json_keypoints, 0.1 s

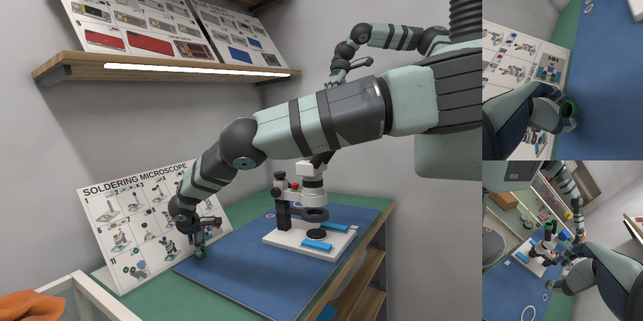R 397 -243 413, -1 0 -100, 9 100 0, 38, tips 13 14 105, 20 64 105, 5 64 105, -8 34 55. L 650 220 28, 0 0 -100, -70 71 0, 31, tips 13 -17 105, 20 -61 105, 5 -61 105, -8 -34 55. Base. Camera 41 677 420, 65 -74 -18, -76 -65 -11
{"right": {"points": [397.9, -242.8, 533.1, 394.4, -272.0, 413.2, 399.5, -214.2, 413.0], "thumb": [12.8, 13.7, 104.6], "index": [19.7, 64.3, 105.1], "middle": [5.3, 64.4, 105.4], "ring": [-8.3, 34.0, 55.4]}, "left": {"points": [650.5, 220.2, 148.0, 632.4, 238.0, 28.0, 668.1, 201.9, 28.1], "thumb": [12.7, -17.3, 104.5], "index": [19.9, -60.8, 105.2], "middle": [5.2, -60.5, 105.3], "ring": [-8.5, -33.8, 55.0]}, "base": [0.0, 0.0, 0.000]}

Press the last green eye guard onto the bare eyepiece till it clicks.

{"right": {"points": [398.0, -242.7, 533.1, 394.5, -271.8, 413.1, 399.6, -214.1, 413.0], "thumb": [12.7, 12.9, 104.6], "index": [19.8, 64.2, 105.1], "middle": [5.3, 64.4, 105.3], "ring": [-8.3, 34.1, 55.2]}, "left": {"points": [650.7, 220.4, 151.5, 638.4, 232.3, 31.5, 662.6, 207.9, 31.6], "thumb": [14.7, -38.4, 98.6], "index": [19.1, -51.1, 103.1], "middle": [5.2, -51.1, 102.3], "ring": [-8.5, -33.8, 52.6]}}
